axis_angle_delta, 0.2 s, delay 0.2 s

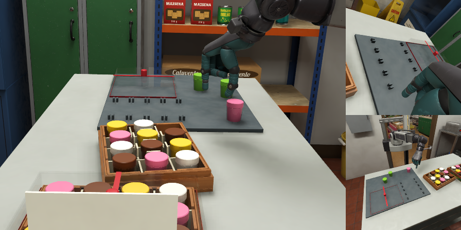R 680 124 991, 1 1 -100, 75 -66 0, 30, tips 15 14 122, 15 82 123, 7 36 87, -9 31 78, -19 33 70. Base. Camera 669 1034 1240, 11 -94 -33, -99 -12 3

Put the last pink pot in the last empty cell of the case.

position: -4.3 -7.5 -1.5; rotation: -0.05 0.09 -0.99 7.9; gripper: 3.0; thumb: 0.0 0.0 0.0; index: 0.0 0.0 0.0; middle: 0.0 0.0 0.0; ring: 0.0 0.0 0.0; little: 0.1 0.0 0.0
base: 0.0 0.0 0.0
